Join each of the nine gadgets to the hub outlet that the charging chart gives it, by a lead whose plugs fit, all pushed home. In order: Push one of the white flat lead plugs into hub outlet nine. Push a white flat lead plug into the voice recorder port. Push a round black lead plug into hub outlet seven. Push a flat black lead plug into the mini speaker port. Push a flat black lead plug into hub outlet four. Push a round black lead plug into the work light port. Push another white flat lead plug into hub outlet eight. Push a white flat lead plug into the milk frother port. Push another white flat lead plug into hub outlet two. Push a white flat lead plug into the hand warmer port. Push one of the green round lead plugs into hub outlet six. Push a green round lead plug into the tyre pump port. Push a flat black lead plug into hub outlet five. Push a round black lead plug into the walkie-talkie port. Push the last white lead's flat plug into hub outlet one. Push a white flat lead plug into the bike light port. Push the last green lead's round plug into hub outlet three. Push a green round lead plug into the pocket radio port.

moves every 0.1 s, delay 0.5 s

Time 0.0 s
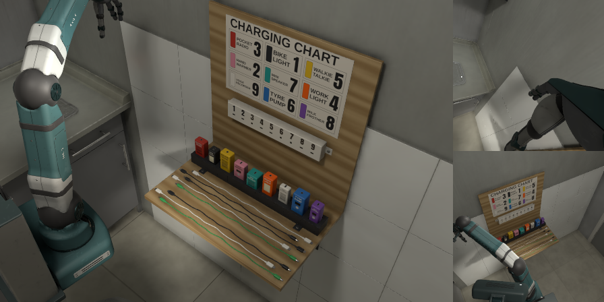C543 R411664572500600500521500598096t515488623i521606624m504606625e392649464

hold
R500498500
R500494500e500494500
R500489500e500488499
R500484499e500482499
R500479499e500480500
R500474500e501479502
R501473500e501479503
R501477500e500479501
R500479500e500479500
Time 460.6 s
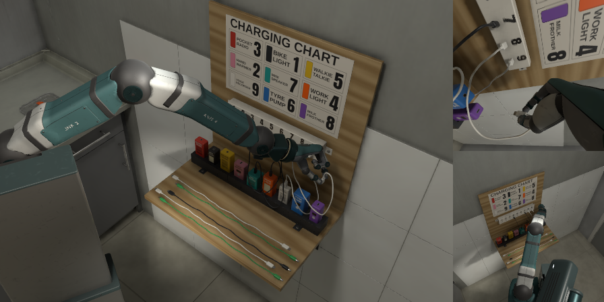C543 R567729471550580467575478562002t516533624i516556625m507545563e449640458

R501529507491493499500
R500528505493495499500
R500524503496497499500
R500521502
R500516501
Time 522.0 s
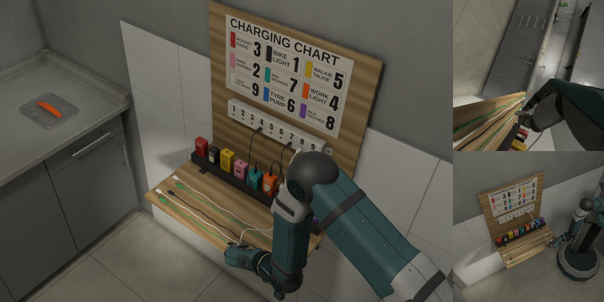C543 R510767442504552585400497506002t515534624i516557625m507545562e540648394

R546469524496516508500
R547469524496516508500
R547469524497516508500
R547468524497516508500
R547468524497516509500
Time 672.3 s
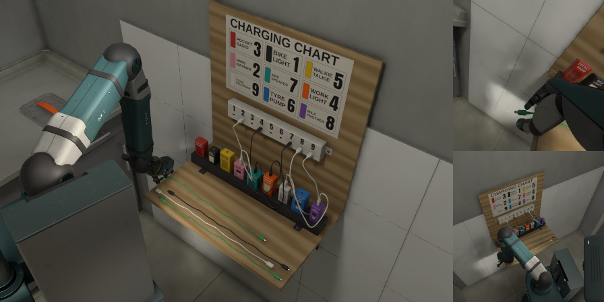C543 R442792532485598513565500576013t515527624i515566625m506543572e433653500

R502502498500500499500
R502502498
hold
hold
Rm500501501
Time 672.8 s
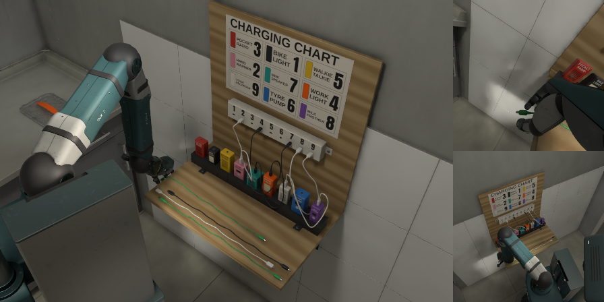C543 R442792532485598513565500576013t515527624i515566625m506543574e433653500

hold
Rt500503500i500495500
Rt500504500
Ri500495500m500500501
Rt501503500i501494500
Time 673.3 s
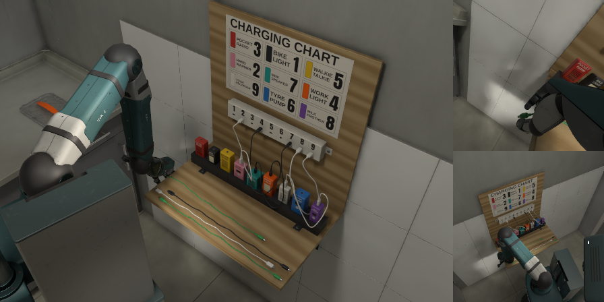C543 R443793532486598513564499577013t515527624i515566625m506543574e434654500

Rt501503500i501495500
Ri501494500
Rt500503501i501494500
Rt500503501i501494500
Rt500504500i501494499
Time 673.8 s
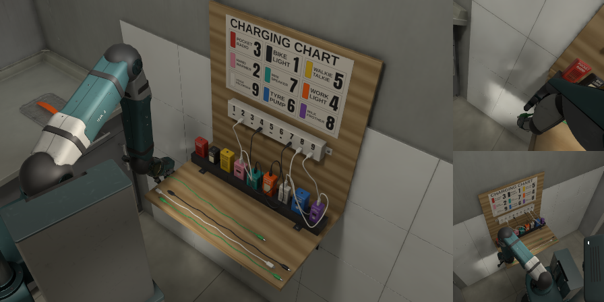C543 R443793532486598513564499577007t515531624i515562626m506543574e434654500

Rt500506499i501494498
Rt499506500
Ri500497499
Rt500506500i500498500
Rt500508499
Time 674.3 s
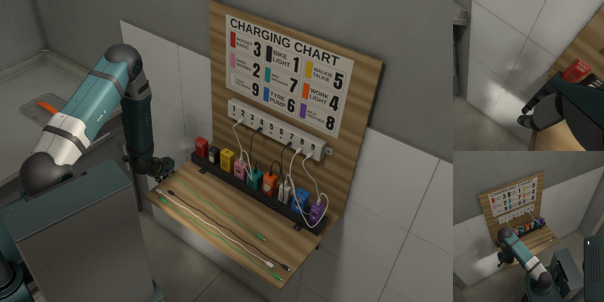C543 R443793532486598513564499577000t515534625i517553626m506543574e434654500

Rt500508499i500496499
Rt501507498m500501500
Rt501511496i501491497m500501498
Rt502515495i503486495m501500497
Rm501500497
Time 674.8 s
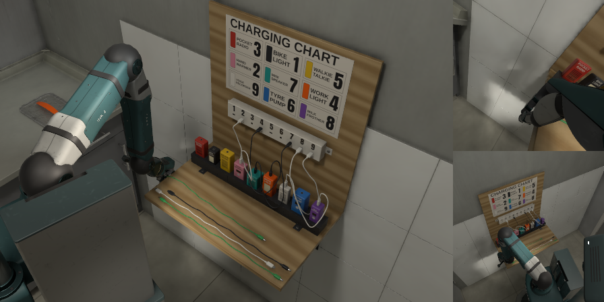C543 R443793532486598513564499577000t515539625i517551625m506543574e434654500

Rm501500497
Ri500487495m500500497
Rm500500497
R498501498m500500497
Rm501500497
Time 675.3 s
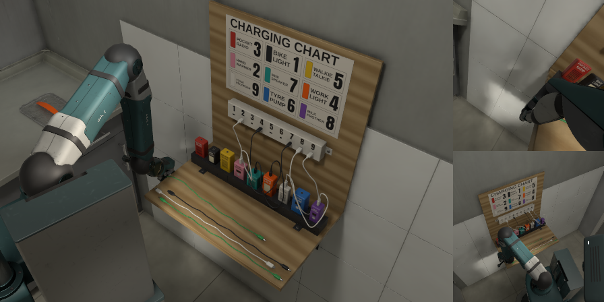C543 R443793532486598513564499577000t514541625i517551626m506543572e434654500

Rm501500497
Rt505513496m501500497
Rm500500497
Rm500500497
Rm500501498
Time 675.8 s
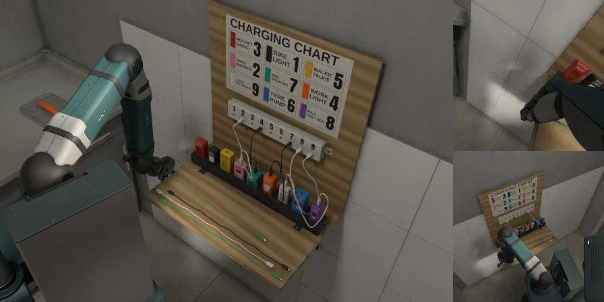C543 R443792532486598513564499577000t512543625i519548625m506544568e434653500

Rt505500500i498503501m500500502
Rm500499505
Rm500499507
Rt504506498i500497499m500500506
Rt505516496i502486495m501501501
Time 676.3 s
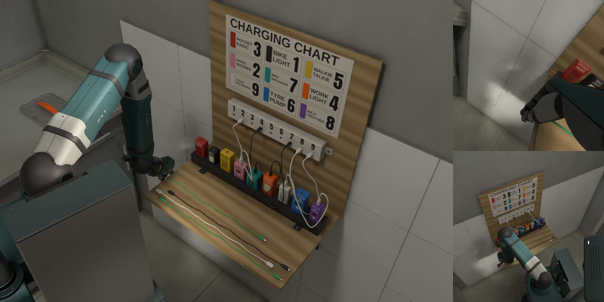C543 R443792532486598513564499577000t510543625i519548625m506544564e434653500

Rt505513497i502488496
R500501501t505503499i500499499m501501502
R499499500t505491499i498515502m500500505
R499498500t505487499i498519501
R499497501i498514500m500501504
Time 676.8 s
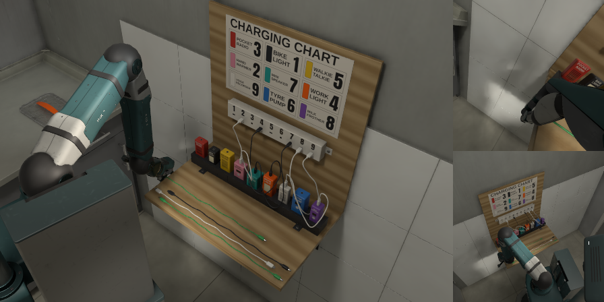C543 R443792532486598513564499577000t511541625i517551625m506543569e434653500

R498496501t501492500m500501503
R498496501m500501503
R498496501m500500501
R498496501
Rm500500499
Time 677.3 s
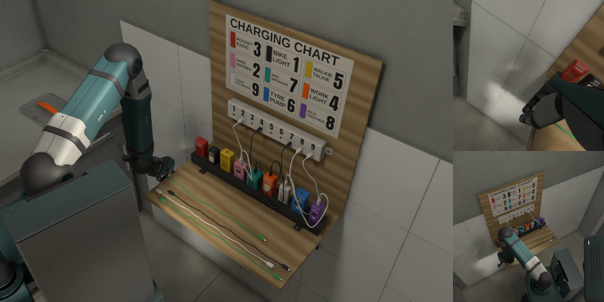C543 R443792531486598513564499577001t514536624i516559626m506543572e434653499

R499499501500500500500
R500499501
hold
hold
hold
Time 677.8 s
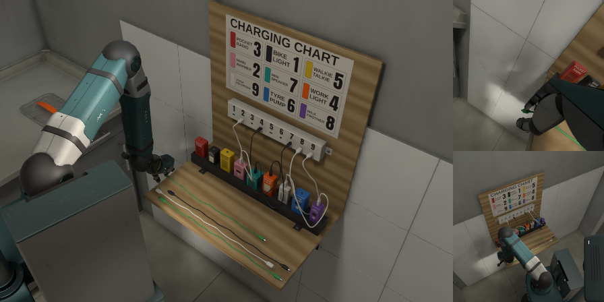C543 R442789532485598513565500576012t515528624i515566625m506544575e433650499

hold
hold
hold
hold
hold
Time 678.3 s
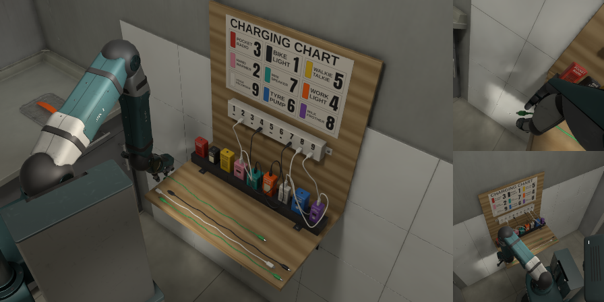C543 R442789532485598513565500576013t515528624i515566625m506544574e433650499

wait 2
R500499500t500503500i501498500
R500496500t500507499i501494499m500500498
R500493500t500502500i500498500m500499500
R500490499t500498500i500501500
R499483499m500500501
R499476499499498499500t500498500
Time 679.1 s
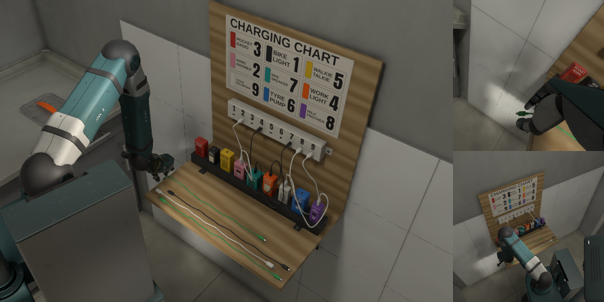C543 R442789532485598513565500576013t515528624i515566625m506544574e433650499

R494469493498493495500i499501500
R490465487497488492500
R489469485497487491500
R490477487497488492500
R494488493498493495500
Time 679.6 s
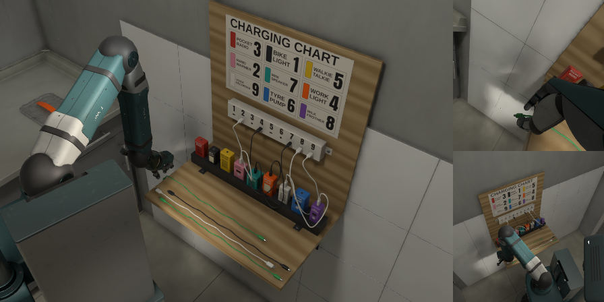C543 R442784532485598513565500576009t515529624i516564625m506543574e432645497

R497497498
R499500500
R499500500500500500500
B501500500
B507500494
